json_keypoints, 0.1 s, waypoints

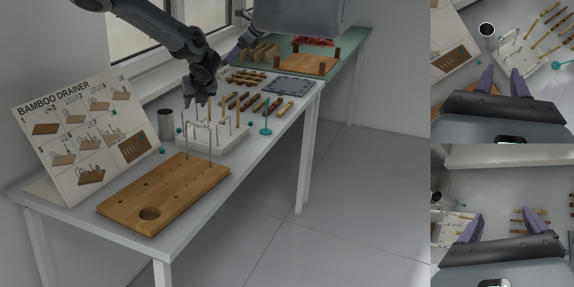R 430 -500 1036, 63 13 -77, 21 -98 0, 84. L 363 -100 998, 45 -46 -76, -73 -68 -2, 38. Base. Camera -256 928 1483, 42 -78 -46, -88 -47 0
{"right": {"points": [354.2, -515.7, 1127.4, 419.0, -448.7, 1035.6, 440.5, -550.4, 1035.5]}, "left": {"points": [308.7, -44.3, 1089.4, 341.5, -119.7, 997.3, 383.9, -80.4, 998.5]}, "base": [0.0, 0.0, 0.000]}

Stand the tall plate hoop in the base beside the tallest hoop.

{"right": {"points": [354.5, -515.6, 1127.8, 418.9, -448.6, 1035.8, 440.3, -550.3, 1035.3]}, "left": {"points": [389.1, -56.1, 1079.4, 385.1, -138.8, 987.8, 440.3, -121.4, 988.0]}, "base": [0.2, 0.4, 0.000]}
